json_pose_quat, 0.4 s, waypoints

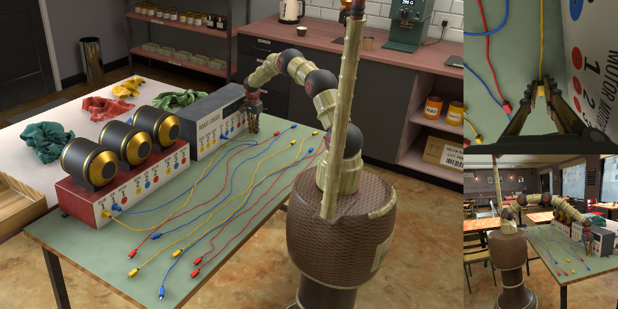R 702 -413 22, 2 -18 -98, 99 -12 4, 14. Base. Camera -507 1333 1135, 53 -68 -51, -78 -62 1
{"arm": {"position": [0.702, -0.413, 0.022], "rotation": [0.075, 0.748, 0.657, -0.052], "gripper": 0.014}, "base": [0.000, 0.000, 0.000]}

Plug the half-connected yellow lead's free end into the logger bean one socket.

{"arm": {"position": [0.701, -0.405, 0.073], "rotation": [0.075, 0.748, 0.658, -0.053], "gripper": 0.000}}
